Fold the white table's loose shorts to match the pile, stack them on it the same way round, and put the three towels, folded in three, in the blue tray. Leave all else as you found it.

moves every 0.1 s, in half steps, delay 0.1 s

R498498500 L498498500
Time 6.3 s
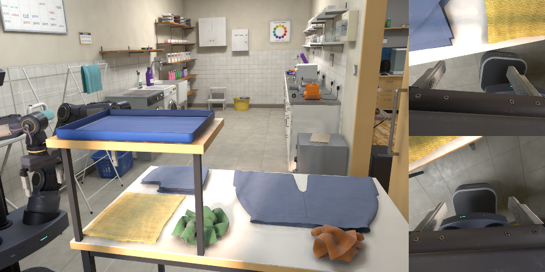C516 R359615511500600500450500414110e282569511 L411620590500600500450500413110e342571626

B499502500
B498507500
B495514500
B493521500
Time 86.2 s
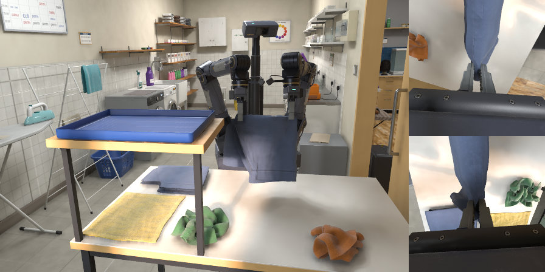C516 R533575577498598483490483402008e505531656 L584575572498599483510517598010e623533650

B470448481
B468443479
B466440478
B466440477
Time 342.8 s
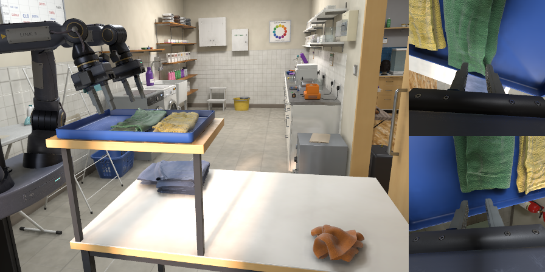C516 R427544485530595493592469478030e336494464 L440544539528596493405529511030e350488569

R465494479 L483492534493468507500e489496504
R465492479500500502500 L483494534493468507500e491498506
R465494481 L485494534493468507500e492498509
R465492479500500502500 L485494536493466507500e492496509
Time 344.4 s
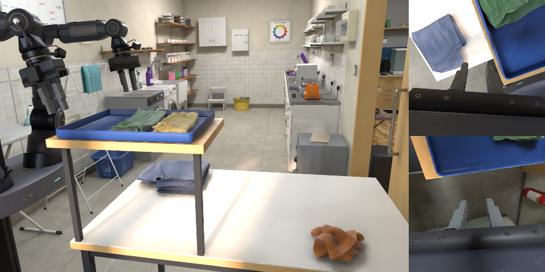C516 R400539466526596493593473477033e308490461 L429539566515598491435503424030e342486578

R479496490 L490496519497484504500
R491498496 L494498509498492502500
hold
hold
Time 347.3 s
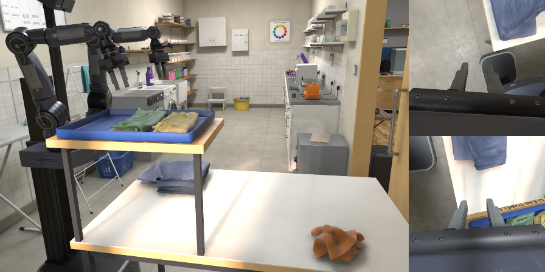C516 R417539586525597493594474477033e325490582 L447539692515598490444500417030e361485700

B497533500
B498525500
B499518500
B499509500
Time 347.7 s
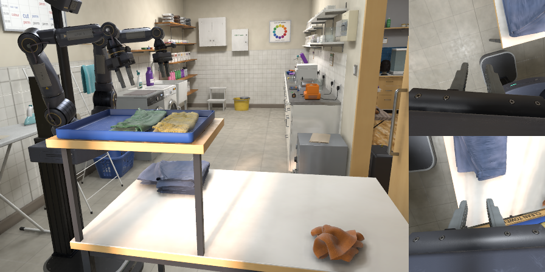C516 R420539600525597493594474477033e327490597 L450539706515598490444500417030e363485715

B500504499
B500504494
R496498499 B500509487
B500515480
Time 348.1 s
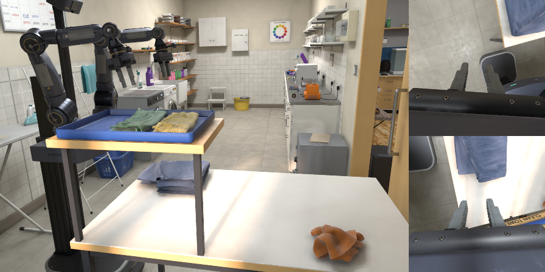C516 R420539602525597494594474477033e328490600 L451539707515598490444500417030e364485717

B501520474
B501525468
B501530460
B502534454
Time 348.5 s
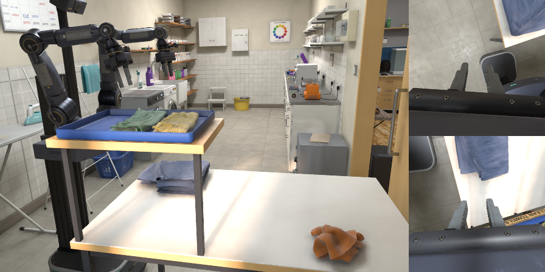C516 R416539603525597492592474470033e324490608 L454539706514598489438500422030e369485723

B503538449
B503543443
B503547439
B503550434
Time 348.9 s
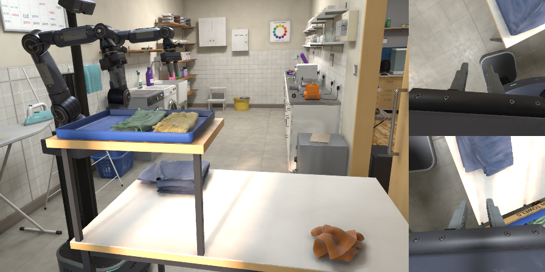C516 R409539607523597488586474456033e318490625 L462539702512598487427500432030e380485731

B504553429
B505556424
B505559422
B505560420
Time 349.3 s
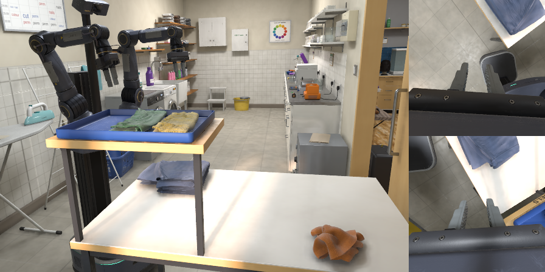C516 R399539613520597484575474440033e315490650 L471539696509598485414500448030e397485741

B505562417
B505563416
B506565414
B506564415
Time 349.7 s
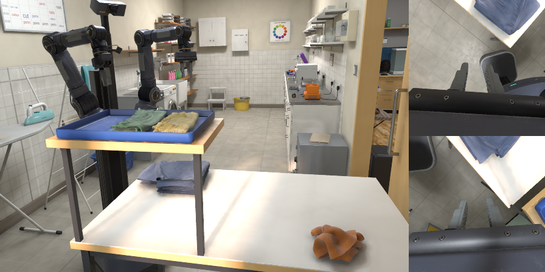C516 R391539623516597479558474423033e318490679 L481539685505598483404500471030e420485748

B506565413
B505563415
B506563417
B506563416
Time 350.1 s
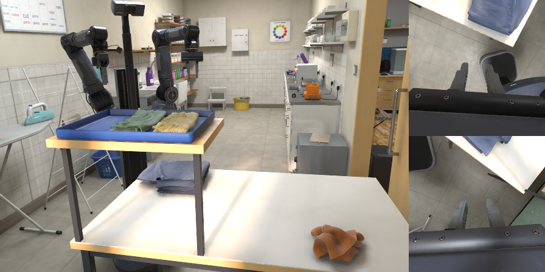C516 R385539635510597476537474411033e328490707 L488539673501598482400500496030e444485748

B505561419
B505559420
B504556425
B504554428
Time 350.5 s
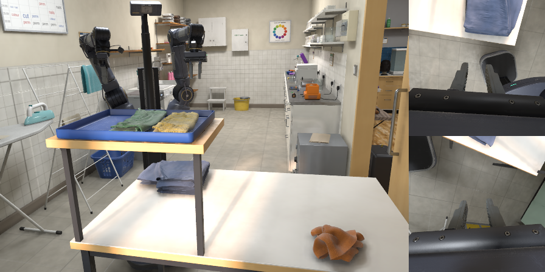C516 R382539647504597474515474405033e344490732 L491539660496598483402500520030e466485743

B504552431
B504548436
B503543443
B502539449
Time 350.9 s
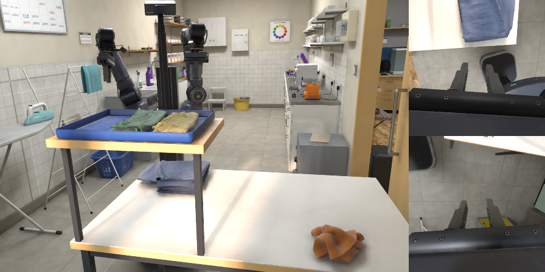C516 R382539658498597474495474404033e362490749 L491539648493598484408500540030e484485735

B502535453
B501531458
B501526465
B501521473
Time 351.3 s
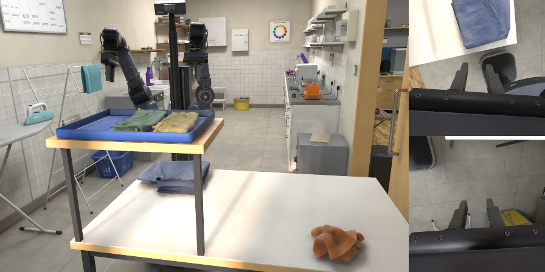C516 R383539666495597475481474405033e376490758 L489539640491598485415500552030e495485727

B501516479
B500511485
B500506492
B501503498
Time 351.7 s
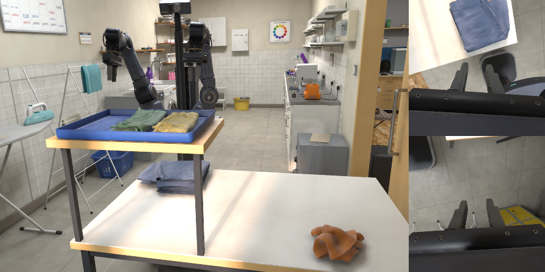C516 R384539669493597475475474407033e383490761 L488539636490598486418500558030e500485723

B503506500
B505513500
B508520500
B512527500
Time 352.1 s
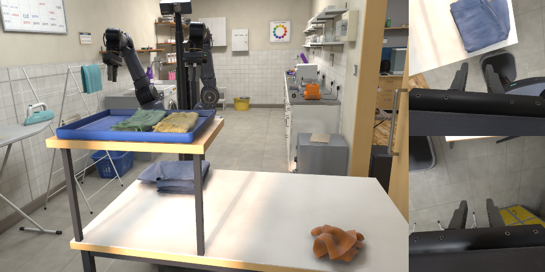C516 R385539668493597475474474407033e386490760 L489539634490598486419500558030e502485721

B515532500
B517539500
B519543500
B522550500
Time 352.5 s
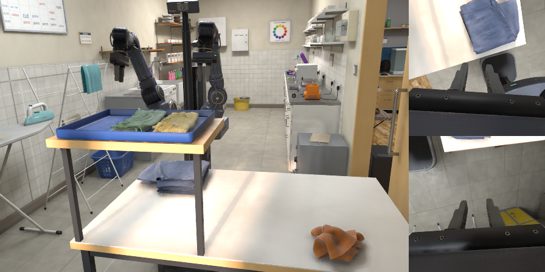C516 R397539658493597475474474407033e397490751 L501539625490598486419500558030e514485711

B524553501
B526559501
B527561500
B527563500
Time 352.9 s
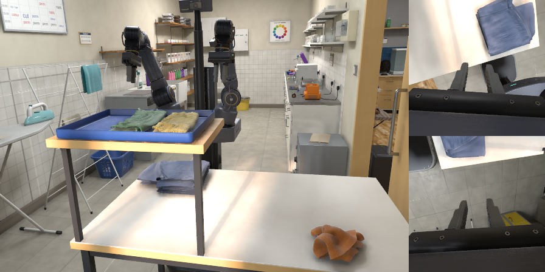C516 R416539642493597475474474407033e416490735 L521539609490598486419500558030e533485695

B528565500
B529566500
B530567500
B530567501
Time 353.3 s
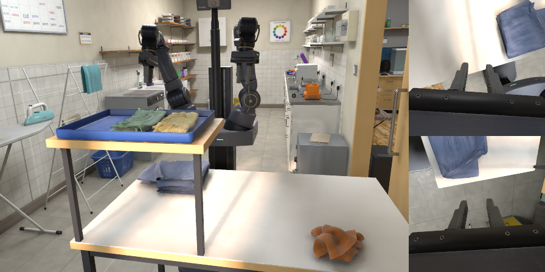C516 R440539624493597475474474407033e440490716 L544539590490598486419500558030e556485676

B530567501
B529566500
B527562500
B526559500
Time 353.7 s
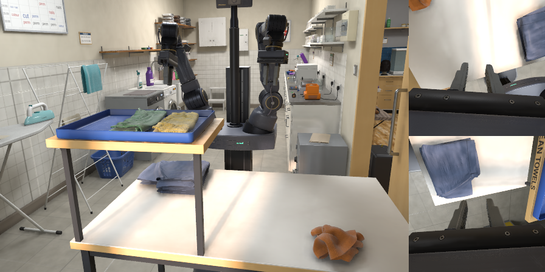C516 R464539603493597475475474407033e464490696 L569539570490598486419500558030e580485657

L497498506 B526557500
B523552500
B521549501
B519543501
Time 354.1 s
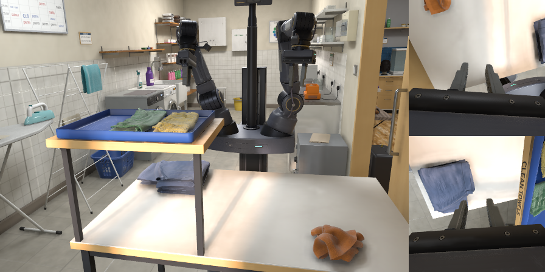C516 R484539587493597475475474407033e484490679 L589539553490598486419500558030e601485640

B517537500
B513530500
B510524500
B508518500
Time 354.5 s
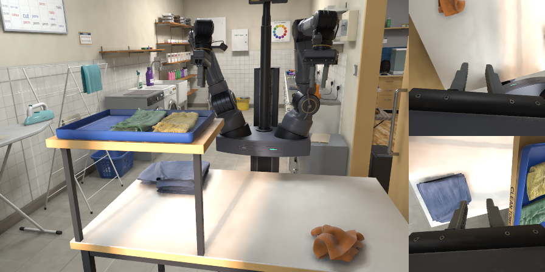C516 R498539575493597475475474407033e498490668 L603539542489598486418500558030e614485629

B505510500
hold
hold
hold
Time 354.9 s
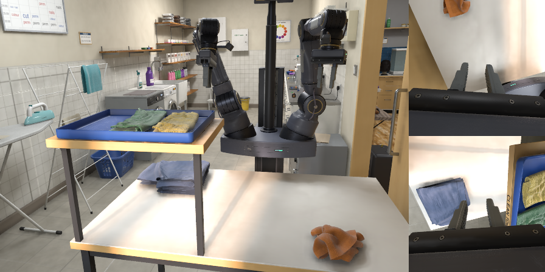C516 R503539572493597475475474407033e502490664 L607539538489598486418500558030e619485625

hold
hold
L503512493500494500500
L503526484500488500500
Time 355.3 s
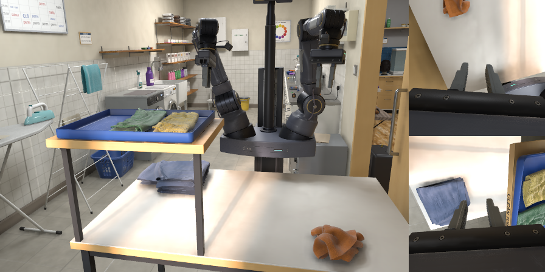C516 R502539572493597475475474407033e502490664 L607539539490598486418500558030e618485625

L506542471500480500500
L507556461500472500500
L509566455502468500500
L509570453502468500500
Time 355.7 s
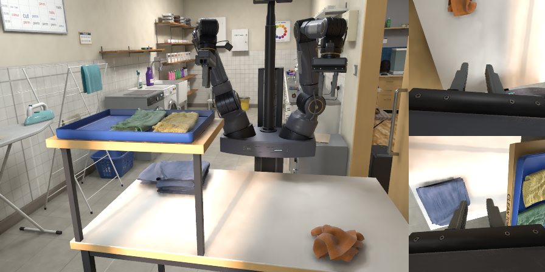C516 R502539572493597475475474407033e502490664 L608548533492599485411500546030e613487620

L511570451500466500500e450526444
L509572451500466500500e448530441
L509570451500466500500e456534441
L509570451500466500500e461538438
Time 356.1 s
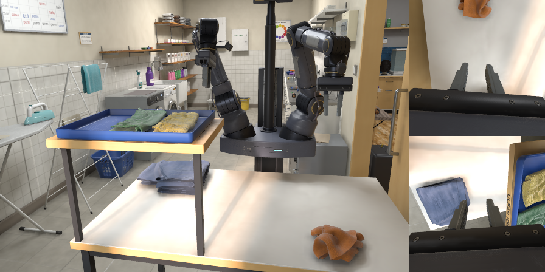C516 R502539572493597475475474407033e502490664 L609564522496599485403499522030e602492608

L509570451500466500500e465542438
L509570451500466500500e467546437
L509572451500466500500e471550436
L509570451500468500500e475554438
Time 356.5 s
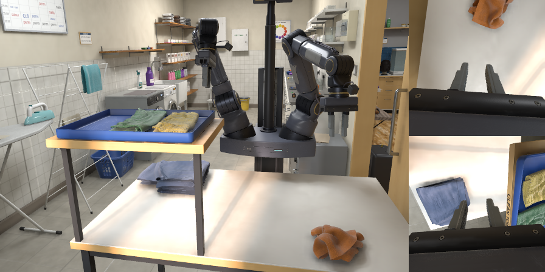C516 R502539572493597475475474407033e502490665 L611579511500599485400500497030e595501594

L509570451500466500500
L509572451500466500500
L509568453500466500500
L509570455500468500500
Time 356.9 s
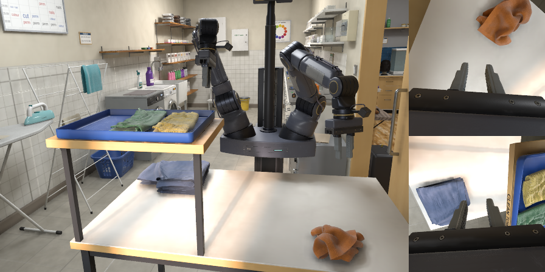C516 R502539572493597475475474407033e502490665 L613595500504599487404500472030e591514580

L509572455500468500500
L508576457500470500500
L508578459500480500500e503574452
L509582463e508570457
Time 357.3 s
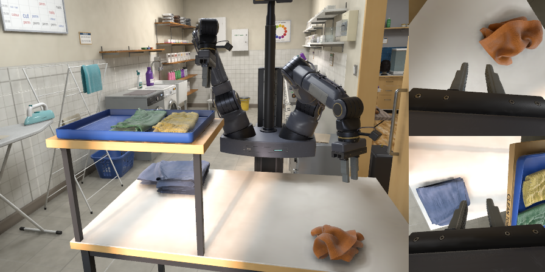C516 R502539572493597475475474407033e502490665 L615611490507599489413501450030e590528568

L508580467498500502500e513564462
L508576471
L506562479
L505540487
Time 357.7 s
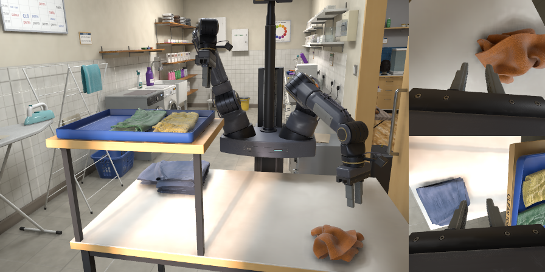C516 R502539572493597475475474407033e502490665 L616628482507599489415500447030e593542560

L501518494
hold
hold
L502498502
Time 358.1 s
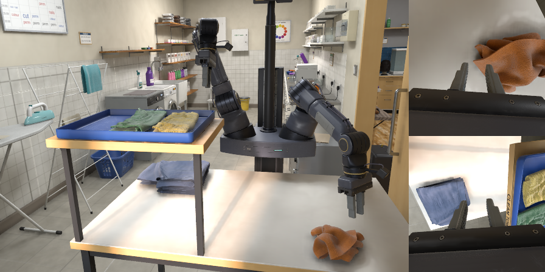C516 R502539572493597475475474407033e502490665 L617634480507599488415500448030e594546558

L502500502
L501508504
L501518506502502500500
L501526506504504503500
L501532506506504503500
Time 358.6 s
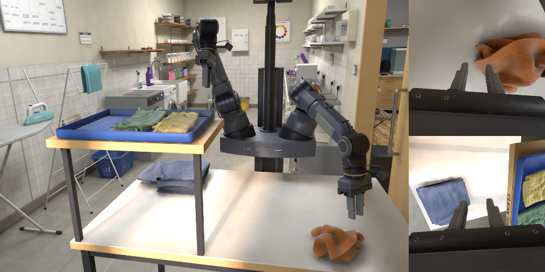C516 R502539572493597475475474407033e502490665 L617636481507599489415500448030e594547557

L499534508506504503500
L499532508504504503500
L500532508504504503500
L500532508504504503500
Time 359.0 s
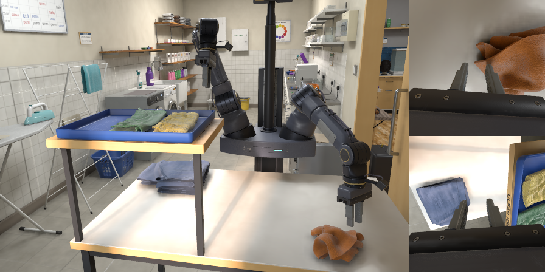C516 R502539572493597475475474407033e502490665 L617643482504600492413500451030e596551555

L500534508
L501532506
L500528508e494522499
L501522506
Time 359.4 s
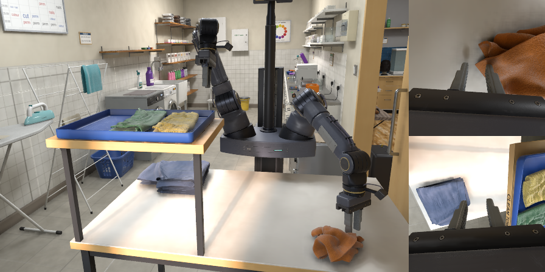C516 R502539572493597475475474407033e502490665 L617651483503600494412500452030e598555554

L501514504
hold
L501506504502500500503
hold
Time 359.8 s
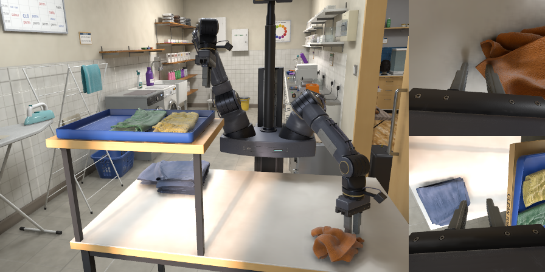C516 R502539572493597475475474407033e502490665 L617653484503600493412499452030e597557554

L501506504502500498503
hold
L501506504
hold
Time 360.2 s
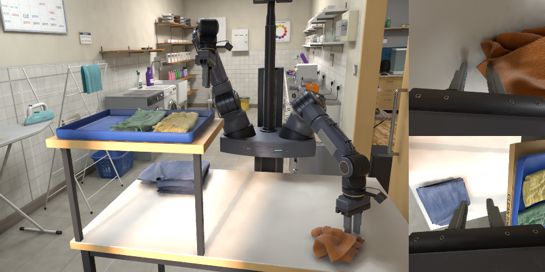C516 R502539572493597475475474407033e502490665 L617653484503600494412500452033e597557554

hold
L501506504497500506500
L501506504494500509495
L501506504497500507500
hold
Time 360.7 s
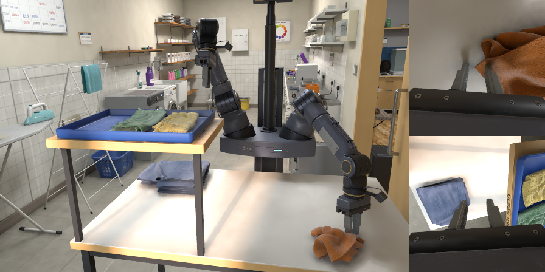C516 R502539572493597475475474407033e502490665 L617653484499600490412494452028e598555554

hold
hold
L501504504502500498496
hold
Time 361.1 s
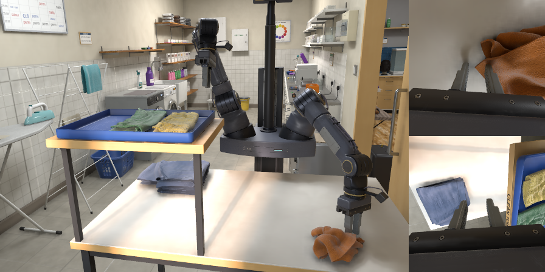C516 R502539572493597475475474407033e502490665 L617653484498599490412493452024e598555554

L503504505502500500496
hold
L503504505500500500495
hold
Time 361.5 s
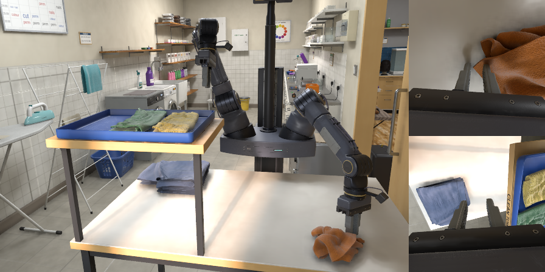C516 R502539572493597475475474407033e502490665 L617654484497600491412493452016e599555554

hold
hold
L503504505502500498495
hold
hold
